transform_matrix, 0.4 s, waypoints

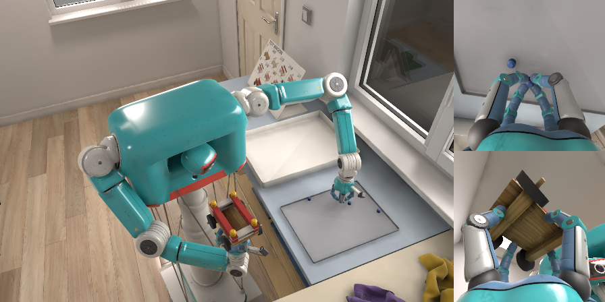R 384 0 363, 0 0 100, -100 0 0, 93, tips 0 -53 123, 39 0 123, 0 53 123, -41 0 124. L 291 541 36, 1 1 -100, 75 -66 0, 8, tips 0 11 122, 11 0 121, 0 -10 122, -11 0 122. Base. Camera 919 -254 1203, -66 31 -68, 48 88 -6
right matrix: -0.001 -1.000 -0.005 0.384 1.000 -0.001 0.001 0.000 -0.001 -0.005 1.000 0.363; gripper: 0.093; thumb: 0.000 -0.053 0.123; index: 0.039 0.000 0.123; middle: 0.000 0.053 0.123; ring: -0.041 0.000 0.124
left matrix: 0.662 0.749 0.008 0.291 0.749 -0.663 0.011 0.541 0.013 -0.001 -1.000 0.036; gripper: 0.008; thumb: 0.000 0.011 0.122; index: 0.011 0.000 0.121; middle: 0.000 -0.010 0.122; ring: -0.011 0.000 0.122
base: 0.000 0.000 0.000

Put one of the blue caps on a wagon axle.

right gripper: 0.078; thumb: 0.000 -0.012 0.114; index: -0.010 0.004 0.094; middle: 0.000 -0.002 0.103; ring: 0.008 0.004 0.095
left matrix: 0.635 0.772 -0.026 0.293 0.755 -0.627 -0.194 0.474 -0.166 0.104 -0.981 0.110; gripper: 0.000; thumb: 0.000 0.001 0.116; index: -0.004 0.000 0.112; middle: 0.000 0.006 0.112; ring: 0.005 0.000 0.112
